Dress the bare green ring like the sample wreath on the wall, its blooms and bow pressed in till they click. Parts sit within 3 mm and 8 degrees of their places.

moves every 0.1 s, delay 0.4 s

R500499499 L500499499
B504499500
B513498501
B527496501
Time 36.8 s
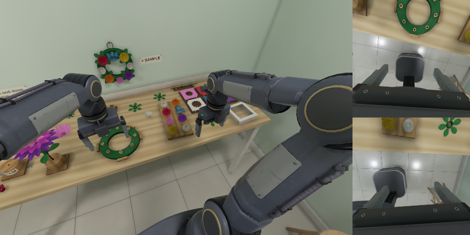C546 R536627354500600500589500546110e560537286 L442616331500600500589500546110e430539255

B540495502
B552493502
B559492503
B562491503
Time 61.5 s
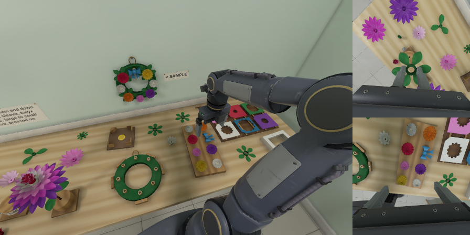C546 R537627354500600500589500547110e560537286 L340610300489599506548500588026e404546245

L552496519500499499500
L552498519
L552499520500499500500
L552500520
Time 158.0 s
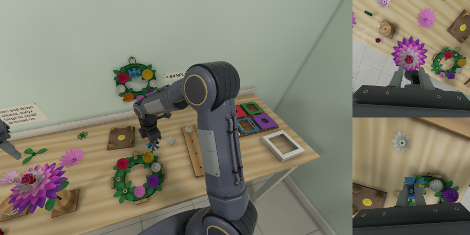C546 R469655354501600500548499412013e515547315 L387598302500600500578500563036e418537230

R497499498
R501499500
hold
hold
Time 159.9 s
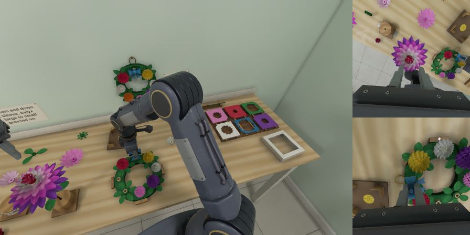C546 R452665348500600500529500404014e500554315 L387598302500600500578500563036e418537230

R501507499
R501505499
R501505500
hold
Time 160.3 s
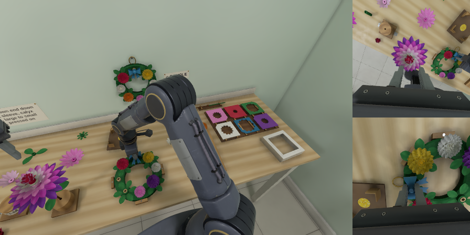C546 R452670348500600500529500404016e498556317 L387598302500600500578500563036e418537230

R501504499500500499507
hold
hold
hold
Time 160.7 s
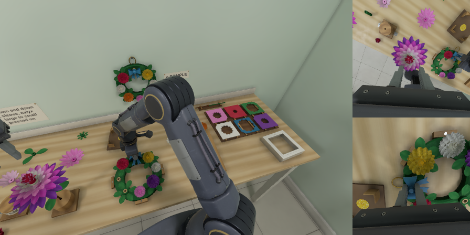C546 R452671349500600500529500404017e497557317 L387598302500600500578500563036e418537231

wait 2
R502499500
R502496499
R502495499
R501495499
hold
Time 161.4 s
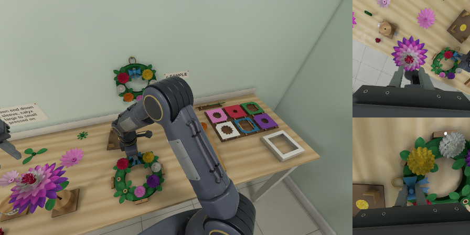C546 R451671349501600500529500404017e497557317 L386598302500600500578500563036e418537231

hold
hold
R501500500500500501510
R501502500500500501511
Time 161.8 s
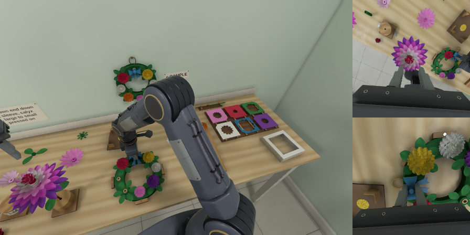C546 R452670348501600500529500404017e497556317 L387598302500600500578500563036e418537230

hold
R501500499
hold
hold
hold
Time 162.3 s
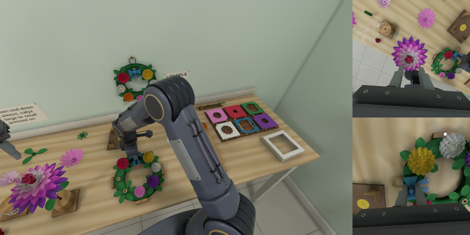C546 R452671349500600501529500404017e497556317 L387598302500600500578500563036e418537230

R501498499
R501489500
R503478501500499500528
R509470505500498500500
R516468509500495500500
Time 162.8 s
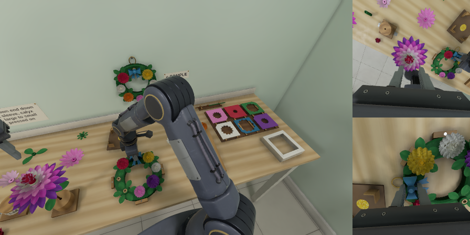C546 R452671348500600500529500404028e498556317 L387598302500600500578500563036e418537230

R525476516500490500500
R531486520500485500500
R538494525500482500500e530499514
R540498526500482500500e530501515
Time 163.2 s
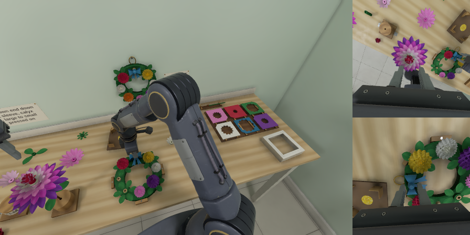C546 R453663349500600500530500405034e501553315 L387598302500600500578500563036e418537230

R542499526500482500500
R542499527500482500500
R542499527500481499500
R541500527500481499500
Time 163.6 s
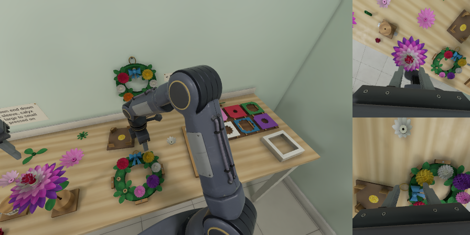C546 R465656357500600501548501412056e513549318 L387598302500600500578500563036e418537230

R541500527500482500500
R541500527500482500500
R542499527500482500500
R541499526501482500500
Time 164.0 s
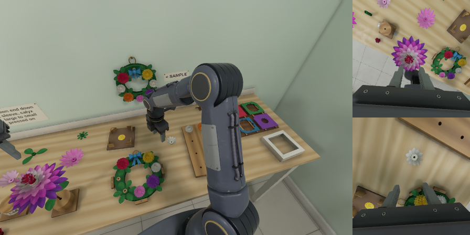C546 R484656370500600500572500430056e527551323 L386598302500600500578500563036e418537230

R539500525501482500500
R537501524500482500500
R532504521500484500500
R526507517500487500500
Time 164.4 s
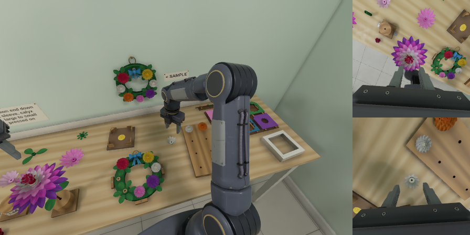C546 R499656380500600500586500448056e534552326 L386598302500600500578500563036e418537230

R518511511500491500500
R511513506
R506509503
hold
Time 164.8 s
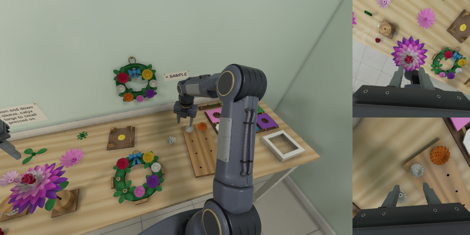C546 R514657390500600500596500471056e542556330 L386598302500600500578500563036e418537230

hold
hold
hold
hold
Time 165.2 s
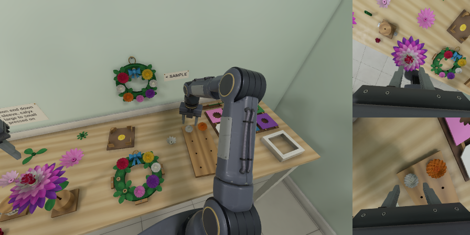C546 R520662394500600500598500479056e544560333 L386598302500600500578500563036e418537230

R499499498
hold
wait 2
R500508500
R500516500
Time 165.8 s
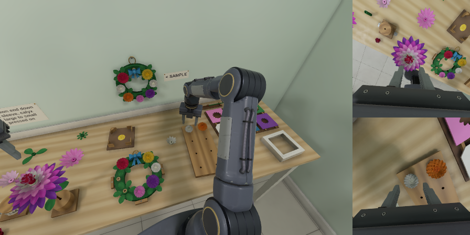C546 R520662394500600500598500478056e543559333 L386598302500600500578500563036e418537230

R501523499
R501523499
R500520499e500511509
R500515499e500509507
R500508499e500505504
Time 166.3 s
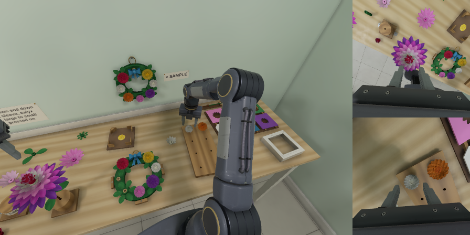C546 R520665394500600500598500478056e543561334 L386598302500600500578500563036e418537230

Re500502502
hold
R500499499500500499479
hold
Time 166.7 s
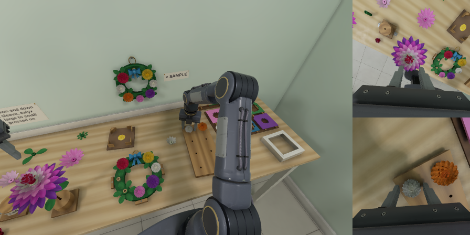C546 R520674394500600500598500478056e543566338 L386598302500600500578500563036e418537230

hold
R501499499
hold
hold
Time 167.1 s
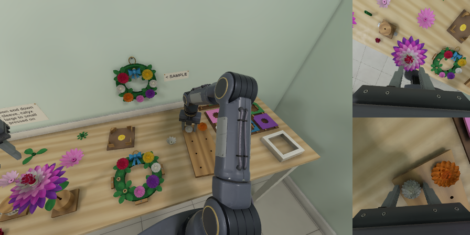C546 R520675394500600500598500478056e543566338 L386598302500600500578500563036e418537230

hold
hold
hold
R500487499
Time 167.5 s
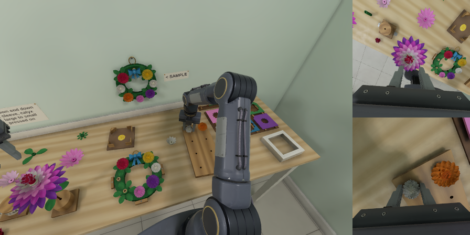C546 R520675394501600500598499478040e542566338 L386598302500600500578500563036e418537230

R499474499500500500497
R496459496
R491455491
R479461481
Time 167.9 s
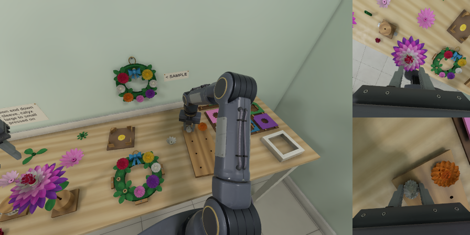C546 R520674394501600500598499478036e543565337 L386598302500600500578500563036e418537230

R468475471
R461488465
R459495464
R459499464
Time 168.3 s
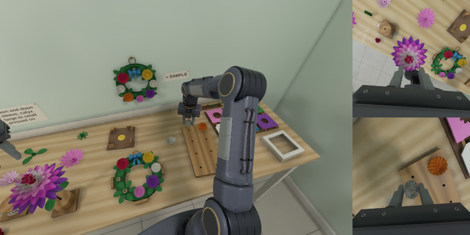C546 R517659392500600500598500478035e543558332 L386598302500600500578500563036e418537230

R458499463
R457500462e485495493
R458500463
R459500463
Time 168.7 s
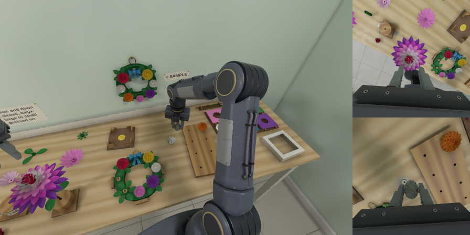C546 R501654378501600500598499478034e538552325 L386598302500600500578500563036e418537230

R458499463500500501500
R459499464
R457499463
R458499463
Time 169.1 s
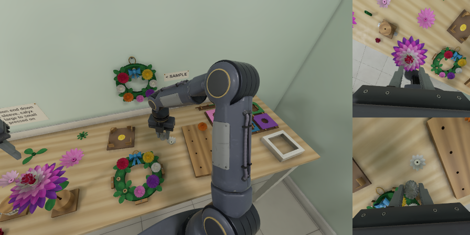C546 R481654361501600500598499478034e529548321 L386598302500600500578500563036e418537230

R458499462
R459499464
R459500464
R460501465
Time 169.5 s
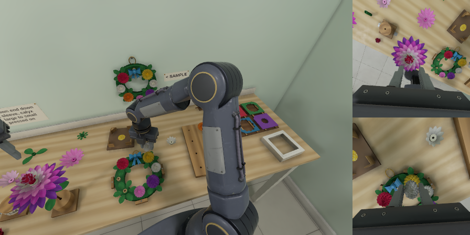C546 R463654346500600500598500478034e519548318 L386598302500600500578500563036e418537230

R464502467
R472505474e477508495
R482507484e484508499
R492505492
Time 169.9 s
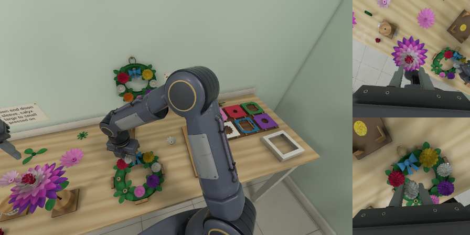C546 R446654332500600501598500478034e507549313 L387598302500600500578500563036e418537230

hold
hold
hold
R501500500
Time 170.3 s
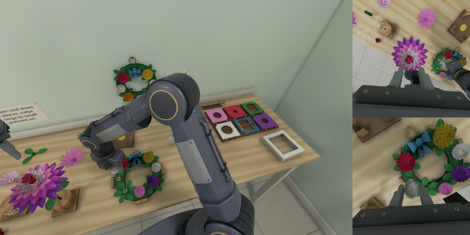C546 R438656324500600500598500478034e500551312 L387598302500600500578500563036e418537230

hold
R501504499500500500497
R500511497
R500519496
R500522496
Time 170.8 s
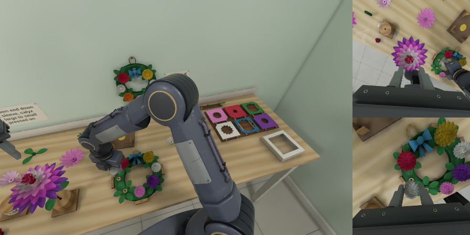C546 R437657324500600500598500478034e499551312 L387598302500600500578500563036e418537230

R500522497
R501518498
R501514499
R501511500500500500497
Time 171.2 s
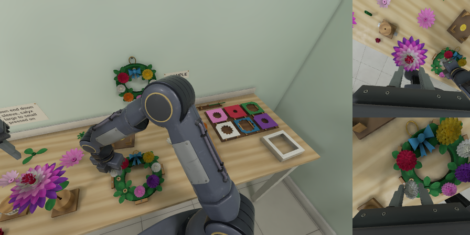C546 R437661323500600500598500478034e497553312 L387598302500600500578500563036e418537230

R501509500
R501507500500501500497
R501506499
R501505500
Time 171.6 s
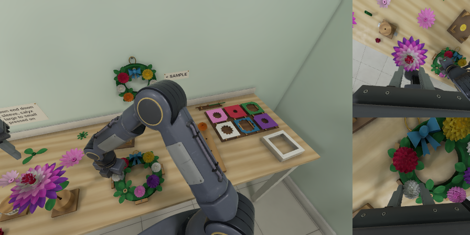C546 R437670322500600500598500478040e492557313 L387598302500600500578500563036e418537230

R501505500500500500497
hold
hold
R501504500500500500507
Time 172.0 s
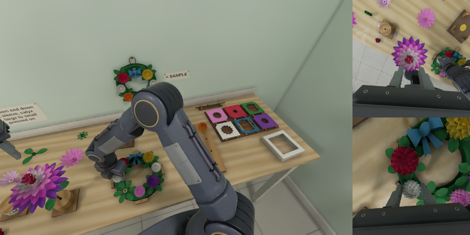C546 R437672322500600500597500477043e491558314 L387598302500600500578500563036e418537231

hold
R501501500
R501497500
R501495499
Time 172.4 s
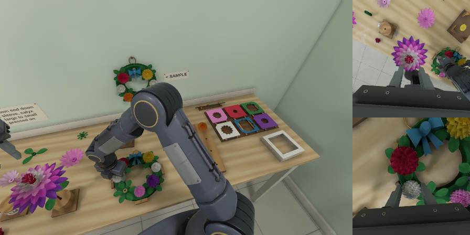C546 R437673323501600500597499477045e491558314 L386598302500600500578500563036e418537231

R501495499
hold
hold
hold
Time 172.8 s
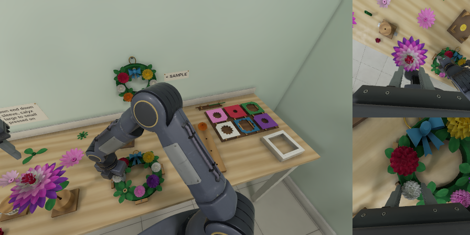C546 R437672323501600500597500477045e492558313 L387598302501600500578500563036e418537230

R501500499500500500510
R501501499
R501501500
hold
R502500500
R502498499
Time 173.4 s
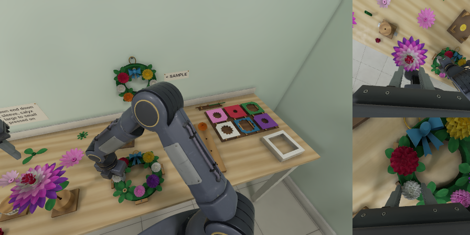C546 R437672322500600500597500477045e492558313 L387598302500600500578500563036e418537230

R502487500
R503475501500499500512
R511464507500497500500
R522462515500495500500
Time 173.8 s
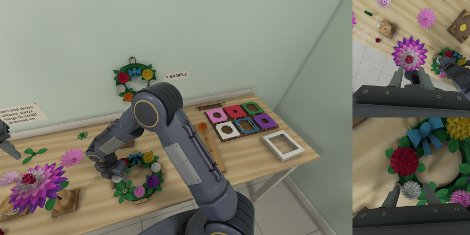C546 R437672323500600500597500478055e491558314 L387598302500600500578500563036e418537230

R535474525500492500500e539486511
R543488531500490500500
R547497534500489500500
R546499533500489500500
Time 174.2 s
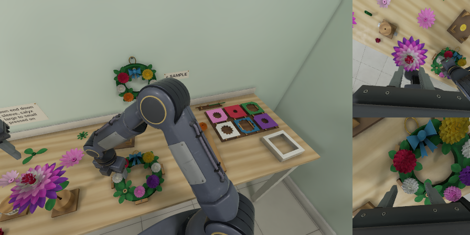C546 R440661325500600500598500480067e501551313 L387598302501600500578500563036e418537231

R548499534500488500500
R546500533500489500500
R546500533500489500500
R547500534500489499500
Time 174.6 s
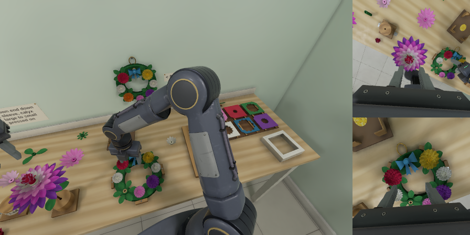C546 R457657337500600500600500494067e517548318 L387598302501600500578500563036e418537230

R546499533500489499500
R547499534500489500500
R547499533500488500500
R545499533501488500500
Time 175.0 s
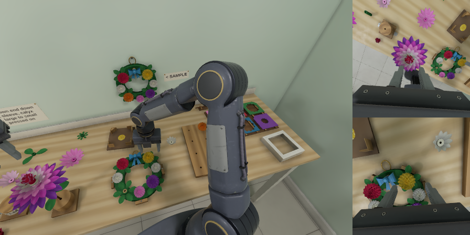C546 R474657350500600500600500509067e527548320 L387598302500600500578500563036e418537230

R546500533501489500500
R546500533500489500500
R546499533500489500500e522511508
R546499533501489499500
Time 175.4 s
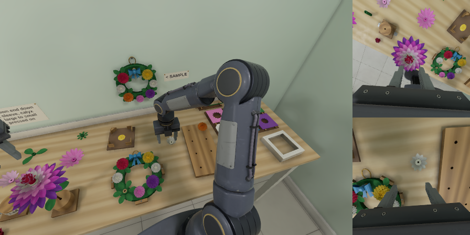C546 R495657365500600500596500527067e541550323 L386598302500600500578500563036e418537230

R547499534501489499500
R545500533500488500500
R544503532500488500500
R540507529500488500500
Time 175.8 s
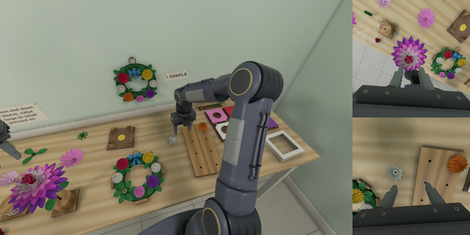C546 R515657380500600500591501542067e550553325 L386598302500600500578500563036e418537230

R529511520501492500500
R516514511
R506510504
R502503501
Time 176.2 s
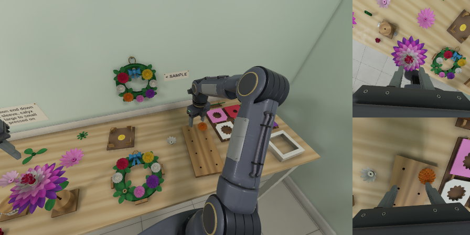C546 R531657392500600500584500555067e555558329 L386598302500600500578500563036e418537230

hold
hold
R499507498
R499515497
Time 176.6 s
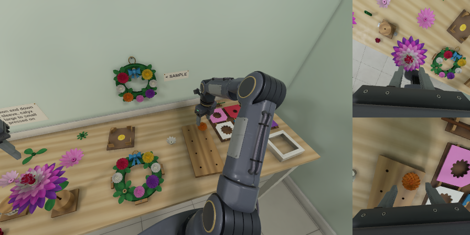C546 R539662398500600500580500561067e557563333 L386598302500600500578500563036e418537230

R499522497
R499522498500500499500
R500520499
R500514499500500500500
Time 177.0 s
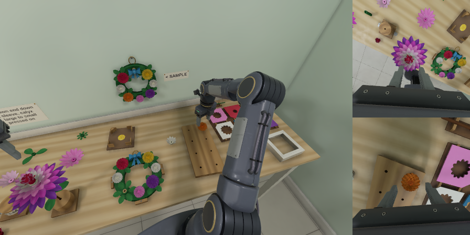C546 R539665398500600500580500560067e557564334 L386598302500600500578500563036e418537230

R500508499
hold
R500499499
R500498499500500500475
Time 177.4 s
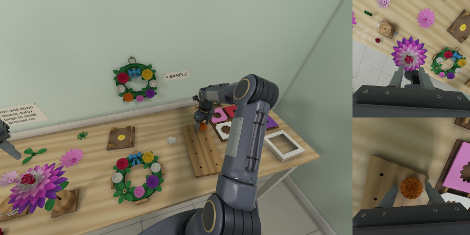C546 R539673398501600500580500561067e557567336 L386598302500600500578500563036e418537230

hold
R500499499
hold
hold
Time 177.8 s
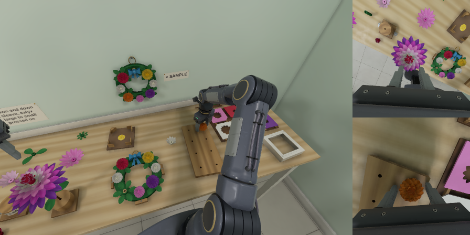C546 R539674398500600500580500560067e557569337 L386598302500600500578500563036e418537230

hold
hold
hold
hold
hold
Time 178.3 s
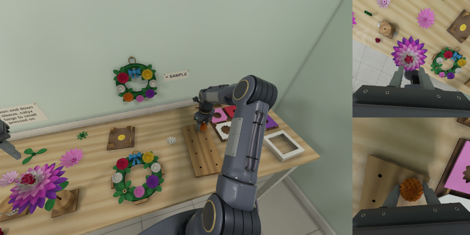C546 R539674398500600500580500560052e557569337 L386598302500600500578500563036e418537230

hold
R500488499
R500475498500500500497
R497461496
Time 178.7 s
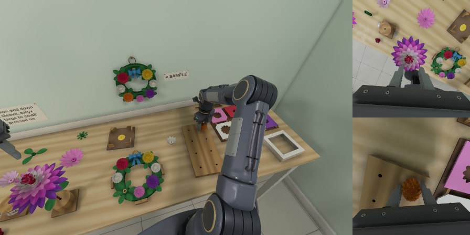C546 R539674398500600500580500560044e557569337 L386598302500600500578500563036e418537230

R492456492
R480462482
R469472472e495478481
R462486465e493482484
